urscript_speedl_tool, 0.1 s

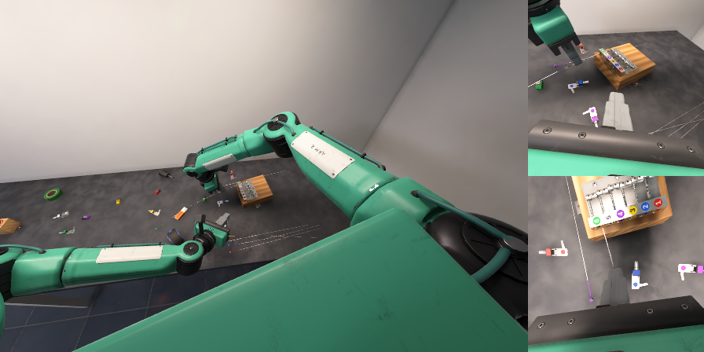R -194 690 466, 31 94 11, 29 2 -96, 0. L -145 636 301, 32 47 83, 93 0 -36, 0. Base. Head -22 51. Camera 750, 0 78 62, 100 0 0

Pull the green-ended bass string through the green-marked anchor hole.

speedl(in_tool([0.008, 0.001, -0.004, 0.01, -0.28, 0.02]), a=5) # right
rq_move(254) # right
speedl(in_tool([0.000, 0.000, 0.000, 0.00, 0.00, 0.00]), a=5) # left
rq_move(255) # left
set_base([0.000, 0.000, 0.00])
set_head([0.00, 0.00])
